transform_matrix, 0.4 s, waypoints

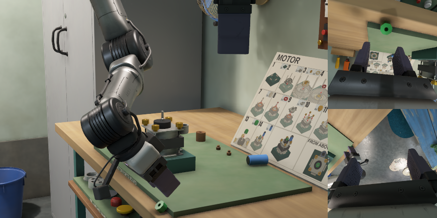R 419 -300 361, 0 0 -100, 0 -100 0, 94. L 299 -49 64, 55 36 -76, -55 84 0, 48. Base. Camera 400 -1014 418, -10 97 -21, 99 10 0
right matrix: 1.000 -0.001 0.000 0.419 -0.001 -1.000 -0.001 -0.300 0.000 0.001 -1.000 0.361; gripper: 0.094
left matrix: -0.633 -0.545 0.550 0.299 -0.413 0.838 0.356 -0.049 -0.655 -0.002 -0.755 0.064; gripper: 0.048
base: 0.000 0.000 0.000

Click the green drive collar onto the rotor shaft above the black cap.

right matrix: 1.000 -0.001 0.001 0.419 -0.001 -1.000 0.000 -0.300 0.001 0.000 -1.000 0.360
left matrix: -0.636 -0.543 0.548 0.299 -0.413 0.840 0.353 -0.050 -0.652 -0.002 -0.758 0.053
